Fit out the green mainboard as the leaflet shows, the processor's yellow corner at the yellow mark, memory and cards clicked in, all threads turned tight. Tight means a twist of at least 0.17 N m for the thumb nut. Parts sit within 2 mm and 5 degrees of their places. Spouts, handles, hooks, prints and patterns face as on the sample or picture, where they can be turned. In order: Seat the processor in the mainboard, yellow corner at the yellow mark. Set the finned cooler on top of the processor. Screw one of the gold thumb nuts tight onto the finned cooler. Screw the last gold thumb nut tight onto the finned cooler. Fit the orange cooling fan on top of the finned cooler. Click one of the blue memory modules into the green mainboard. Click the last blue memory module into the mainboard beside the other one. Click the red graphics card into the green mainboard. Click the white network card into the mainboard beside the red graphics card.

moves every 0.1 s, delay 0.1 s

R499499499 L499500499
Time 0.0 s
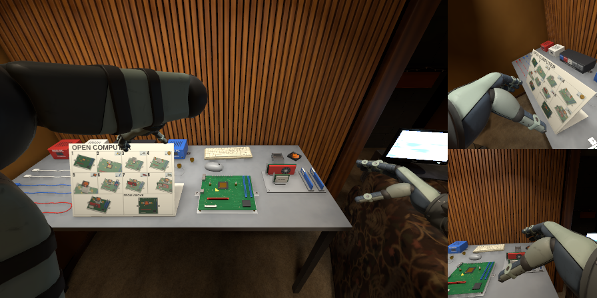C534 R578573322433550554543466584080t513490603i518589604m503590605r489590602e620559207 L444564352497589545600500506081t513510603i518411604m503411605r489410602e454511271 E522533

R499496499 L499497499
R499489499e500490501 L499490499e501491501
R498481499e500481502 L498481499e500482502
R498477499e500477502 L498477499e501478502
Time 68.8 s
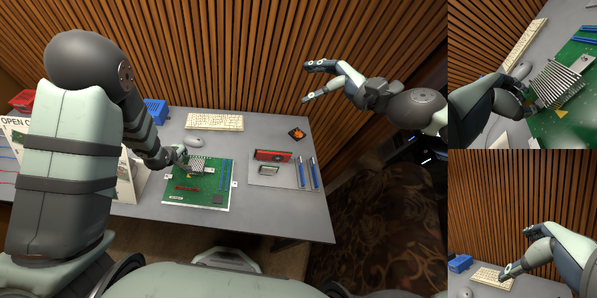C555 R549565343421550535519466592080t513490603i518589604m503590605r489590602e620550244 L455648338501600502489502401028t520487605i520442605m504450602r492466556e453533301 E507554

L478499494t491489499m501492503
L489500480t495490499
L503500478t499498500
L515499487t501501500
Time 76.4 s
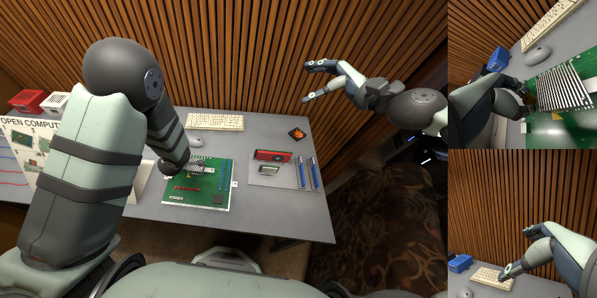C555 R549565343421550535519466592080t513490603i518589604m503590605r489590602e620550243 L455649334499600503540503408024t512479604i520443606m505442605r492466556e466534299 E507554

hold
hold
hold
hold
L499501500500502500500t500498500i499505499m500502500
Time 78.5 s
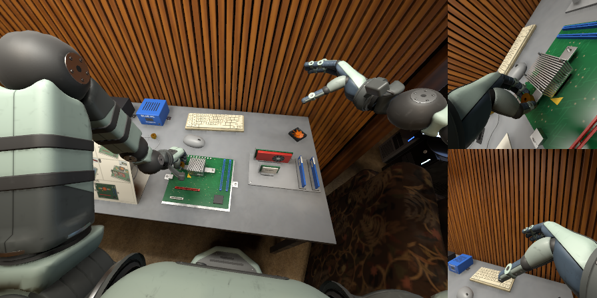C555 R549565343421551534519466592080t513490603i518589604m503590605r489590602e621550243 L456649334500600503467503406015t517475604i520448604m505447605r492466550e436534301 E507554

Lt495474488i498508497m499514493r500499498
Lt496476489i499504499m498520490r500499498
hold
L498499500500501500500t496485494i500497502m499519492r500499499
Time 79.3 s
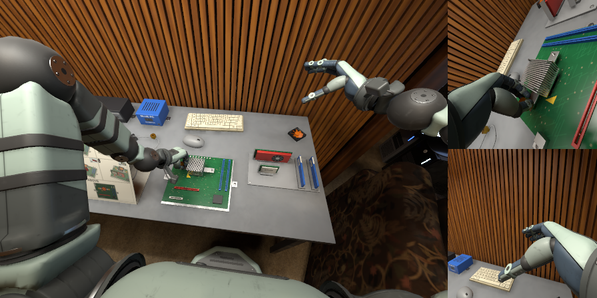C555 R549565343421550534519466592080t513490603i518589604m503590605r489590602e620550243 L458649333502600502449503414006t515469603i519454603m506447605r492464547e431535301 E507554

Lt497479490i499507497m496518491
L496499502t498480491
L496499502t499485494i500504499m496514494
L497499501t500495498i500501500m500505498
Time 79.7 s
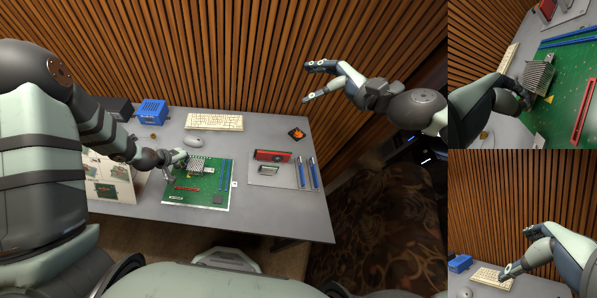C555 R549565343421550535519466592080t513490603i518589604m503590605r489590602e620550243 L458649333502600502447503415000t513466602i518460601m506450605r492464547e431535301 E507554

L498499500500500500500t500501500i500498500m502500499
Lm502500499
Lt500501499i500498500m501499499
Li500498500m501500499
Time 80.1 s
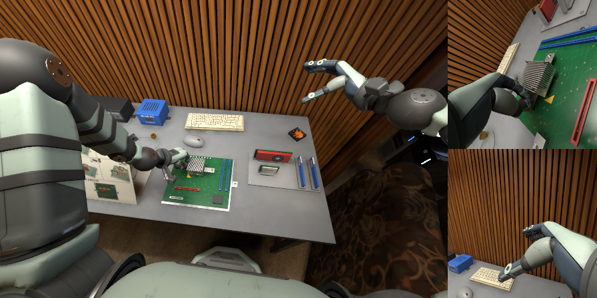C555 R549565343421550534519466592080t513490603i518589604m503590605r489590602e620550243 L458649333503600502447503415002t514468603i518458601m508448605r492464547e431535301 E507554

Lt499503500i500496501m502498500
Lt498509501i501489502m501493500r500501502
Lt498515502i502481503m498490500r500501504
Lt498515502i502479503m498493501r500502505
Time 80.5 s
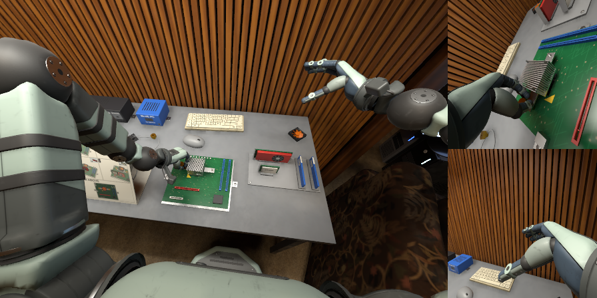C555 R549565343421550534519466592080t513490603i518589604m503590605r489590602e620550243 L458649333502600502447503415014t513474603i518452603m510443605r492465548e431535301 E507554

Lt500507501i502480502m497497501r500501505
Lt500499500m498502500r500500504
L503499499500494500500t501497500i503489501m498502500r500500503
L503499499500487500500
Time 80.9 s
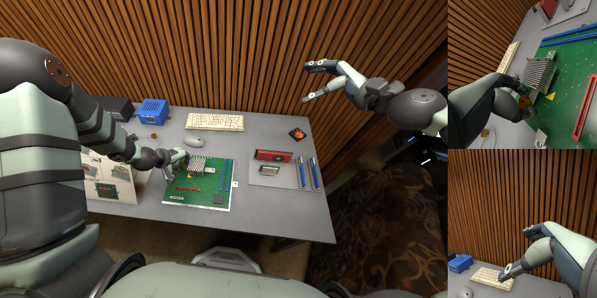C555 R549565343421550535519466592080t513490603i518589604m503590605r489590602e621550243 L457649333502600502448503414032t512483604i519436605m506439605r492466554e432535301 E507554

L502499500500483500500i503496500
L500500500500482500500i502499500
L499500499500482500500i501502500
L497500499500482501500i499506500
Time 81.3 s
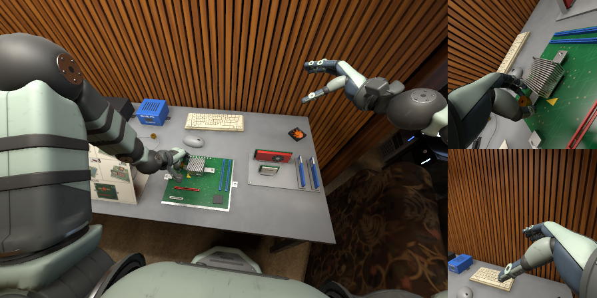C555 R549565343421550534519466592080t513490603i518589604m503590605r489590602e620550243 L457649334502600502472503404033t513481604i522431606m505440605r492466555e440533301 E507554

L497499500500482501500i498508500
L497499500500482500500i498507500
L497500500500481500500
L497500500500481500500
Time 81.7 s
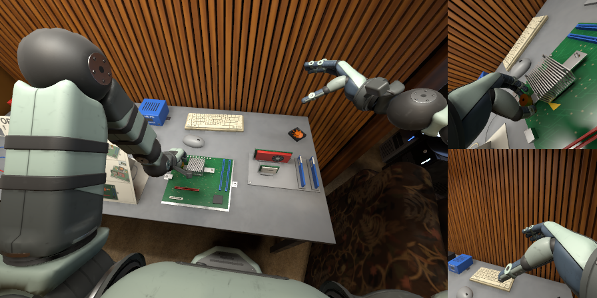C555 R549565343421550534519466592080t513490603i518589604m503590605r489590602e620550243 L456649334500600502499502400029t513481604i520439606m505440606r492466555e452532301 E507554

L497500500500482500500
L497500500500482500500
L497500501500481500500
L497499501501482500500
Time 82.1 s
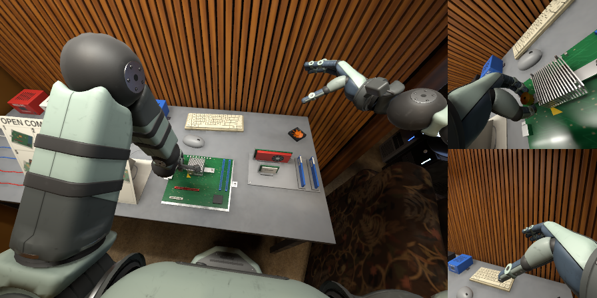C555 R549565343421550534519466592080t513490603i518589604m503590605r489590602e620550243 L455649334500600502526502403029t513481604i520440606m505440606r492466555e463534300 E507554

L497499500501488500500
hold
L499500499
hold
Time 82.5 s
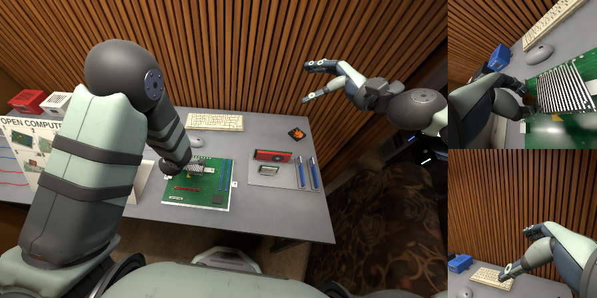C555 R549565343421550534519466592080t513490603i518589604m503590605r489590602e620550243 L454649335499600503540503408029t513481604i520440606m505440606r492466555e466534299 E507554

hold
hold
L499500498500501500500t500498500i500504500m500504500
L499499498499502500500t500496500i500506500m500506500
L499499499499502500500i500506500m500506500
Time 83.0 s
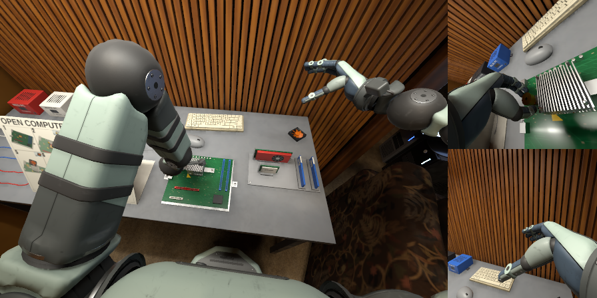C555 R549565343421550534519466592080t513490603i518589604m503590605r489590602e620550243 L454649334499600502539503408026t513480604i520442606m505442606r492466555e465534299 E507554

L499500499500503500500t500496500i500502499m500506499
L500500499500506500500t500496500i500501499m500506499
L500499499500508500500t500501500m500503500
L501499499500513500500t500490497i499508498m500505498r500500499
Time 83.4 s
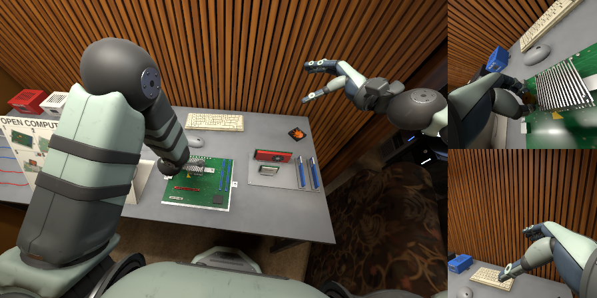C555 R549565343421550534519466592080t513490603i518589604m503590605r489590602e620550243 L454649334499600502532502405019t513477605i520444605m505448606r492466555e463534299 E507554

L502500499500517500500t501481494i498513497m499508496r500500497
L503500499500519499500t502476491i498515495m499511494
L503500499500519499500t502475490i498516495m500512494
L504500499500519499500t501473488i498517494m500513493r500500498
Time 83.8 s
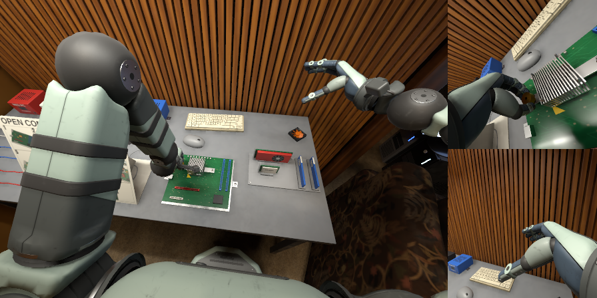C555 R549565343421550534519466592080t513490603i518589604m503590605r489590602e621550243 L455649334499600502508502400015t515475604i520445605m504449605r492466553e453532301 E507554

L505499499500520499500r500500498
L507499499500520499500t498474489m501512494r500500498
L507499498500519499500t497475489r500500498
L507499498500515498500
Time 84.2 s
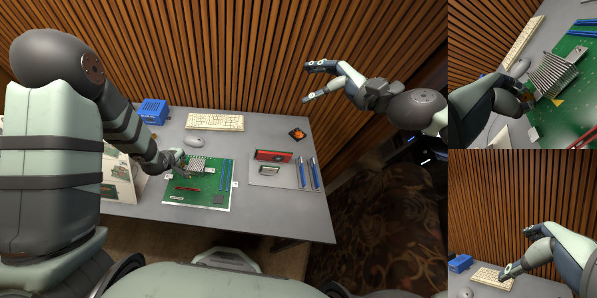C555 R549565343421551534519466592080t513490603i518589604m503590605r489590602e621550243 L455649334499600502480502402014t518474604i520445605m504450604r492466551e442533301 E507554

L508499497500510498500t495474489r500500498
L509499496500508499500
L510499496500508499500
L510499496499508499500t500474488i497517494r500499499
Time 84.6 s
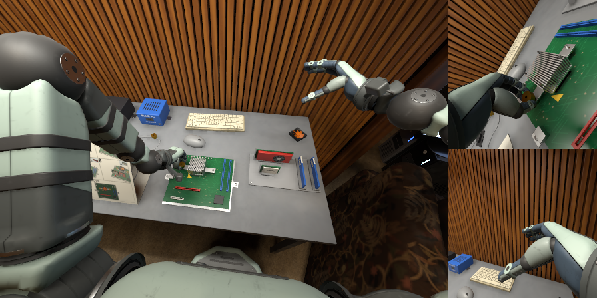C555 R549565343421551534519466592080t513490603i518589604m503590605r489590602e621550243 L455649334499600503467503406013t513474604i521445606m505451604r492466548e437534301 E507554

L511498495499508498500
hold
hold
Lr499499499
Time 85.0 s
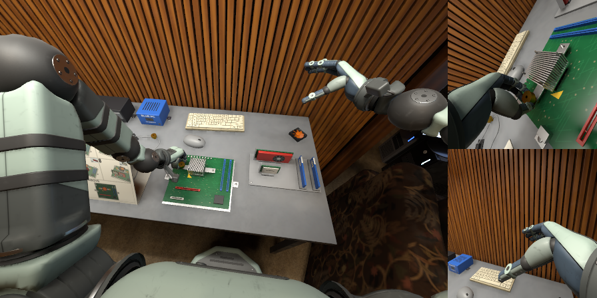C555 R550565343421551534519466592080t513490603i518589604m503590605r489590602e622550242 L455650334500600503461503408013t513474603i520445606m505452604r492465547e435534300 E507554

hold
L511498494499503499500
L512498494499509499500
L512498493499515499500
L512498492499512498500
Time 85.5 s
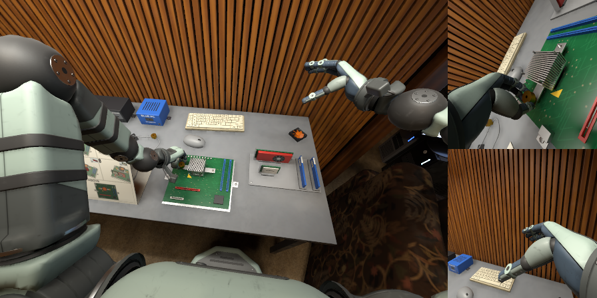C555 R550565343421551534519466592080t513490603i518589604m503590605r489590602e622550242 L455650334499600503451503413013t514474603i520445606m505452604r491464547e433534300 E507554

hold
hold
hold
L505498496499501499500t502479492i499513496m499508496
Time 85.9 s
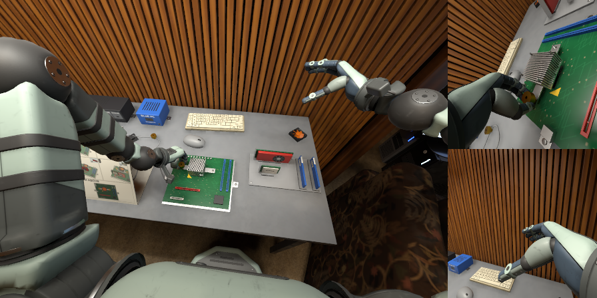C555 R550565342421551534519466592080t513490603i518589604m503590605r489590602e622551242 L456649334500600504448503414014t513475604i520445605m505451604r491464547e432535300 E507554

L500498499499500500500t501493498i500504499m500503499
L500499499t500501500i500499500m501500500
Lm501499500
Lt499500500i499499500m500499500
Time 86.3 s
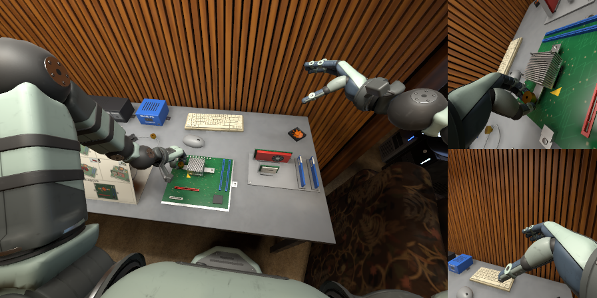C555 R549565343421550535519466592080t513490603i518589604m503590605r489590602e620550243 L454649335499600503449502414018t514477604i520444606m505449605r491464547e430535301 E507554

Lt500500499m500499500
Lt500502500i500497500m500497500
Lt500506500i500494500m500491500r500501502
Lt499506501m500489500r500501504
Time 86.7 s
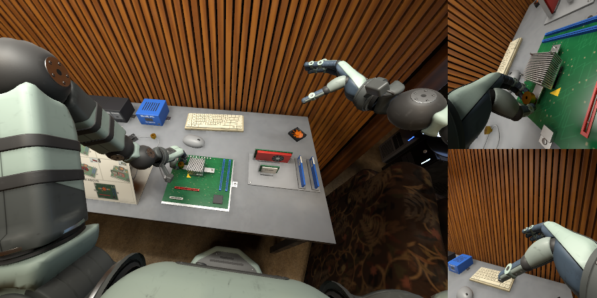C555 R549565343421550534519466592080t513490603i518589604m503590605r489590602e621550243 L454649335500600503448502414024t514479604i520441606m505445605r491465547e431535301 E507554

Li500498499m500492500r500500505
Lt499499500i500502499m500499500r501501505
L499499499501494500500i500502500m500502500r501501504
L499499499501487500500t500498500r500501503
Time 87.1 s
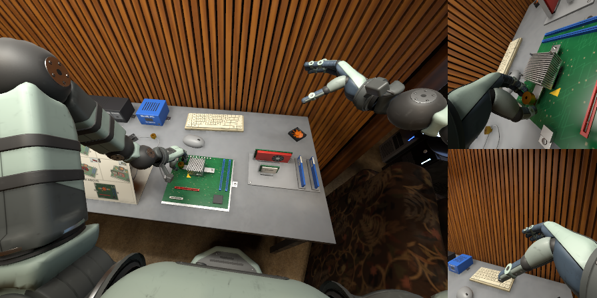C555 R549565343421550534519466592080t513490603i518589604m503590605r489590602e621550243 L454649335500600503452503413030t513482604i520440605m505439605r492466553e431535301 E507554

L500499498500483500500r500500502
L500499499500482500500
L500500499500482500500
L500500499500482499500
